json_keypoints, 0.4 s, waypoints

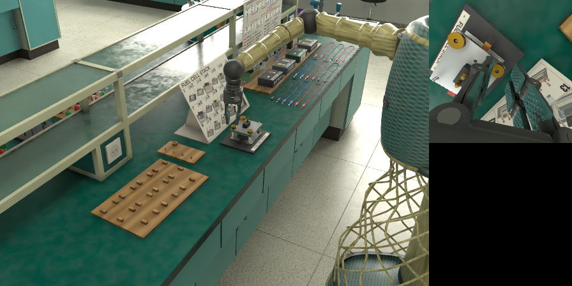R 752 -270 954, 0 0 -100, 100 -4 0, 29. Base. Camera 674 1483 1934, 8 -84 -53, -100 -9 0
{"arm": {"points": [751.9, -270.0, 1073.9, 727.7, -268.5, 953.9, 776.5, -270.5, 954.0]}, "base": [0.0, 0.0, 0.000]}

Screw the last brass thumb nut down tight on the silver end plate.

{"arm": {"points": [789.8, -240.3, 1084.6, 770.4, -255.0, 964.6, 809.5, -225.8, 964.7]}, "base": [-0.1, 0.0, 0.000]}
